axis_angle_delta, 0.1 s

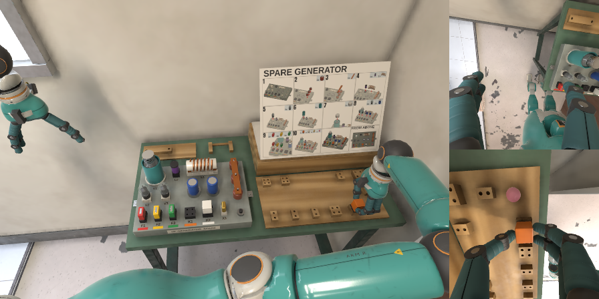R 311 -638 879, 1 0 -100, -100 8 -1, 26, tips 0 -22 145, 12 22 146, -12 22 147. L 507 216 1110, 0 0 -100, 0 -100 0, 126, tips 0 75 145, 12 -74 147, -12 -74 147. Base. Camera -43 -159 1621, 65 -10 -75, -17 -99 -1

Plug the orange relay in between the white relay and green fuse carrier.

right position: 0.0 0.0 0.0; gripper: 2.5; thumb: 0.0 -0.1 0.0; index: 0.0 -0.4 0.0; middle: 0.0 -0.1 0.0
left position: 0.0 0.0 0.0
base: 0.0 0.0 0.0
